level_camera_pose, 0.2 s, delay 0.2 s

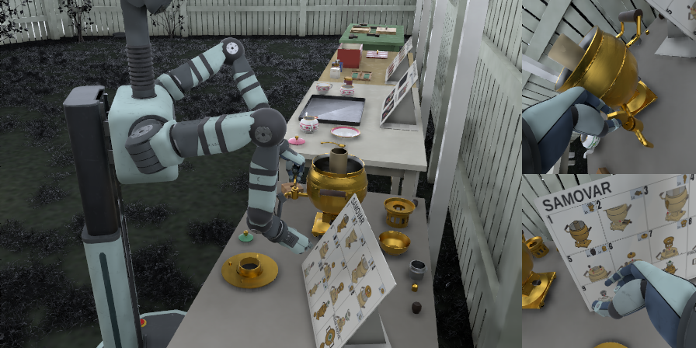R 119 779 1152, 22 58 78, 80 35 -49, 20, tips 12 17 104, 13 62 105, 5 37 62, -8 33 56. L 123 744 1482, 4 100 -2, -99 4 11, 0, tips 13 -31 104, 14 -44 106, 5 -38 53, -8 -37 47. Base. Camera 1611, 0 44 90, 100 0 0
R530695538522558578580535451020t500500500i500500500m500500500r500500500 L531686621504600498401504511000t500500500i500500500m500500500r500500500 B500500500

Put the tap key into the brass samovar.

Rm500500499 L531687621504600498401504511000t502489497i502511495
